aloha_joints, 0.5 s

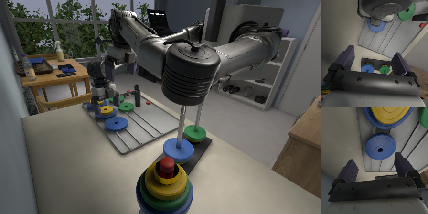R joints 74 3 -87 61 85 -81 -76, 575 62 108, -11 12 -99, -72 -69 0, 94. L joints 81 37 -73 110 83 -95 25, 503 123 288, 12 -12 -99, -72 -70 0, 94. Torso joints 384. Base. Camera 471 739 479, -18 -86 -48, -98 17 6
[1.422, 0.646, -1.273, 1.922, 1.456, -1.652, 0.445, 1.00, 1.295, 0.045, -1.526, 1.063, 1.479, -1.418, -1.327, 1.00, 0.384, 0.000, 0.000, 0.000]

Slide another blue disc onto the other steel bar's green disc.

[1.356, 0.647, -1.305, 1.914, 1.390, -1.596, 0.386, 1.00, 1.297, 0.074, -1.520, 1.101, 1.476, -1.423, -1.293, 1.00, 0.384, 0.000, 0.000, 0.000]
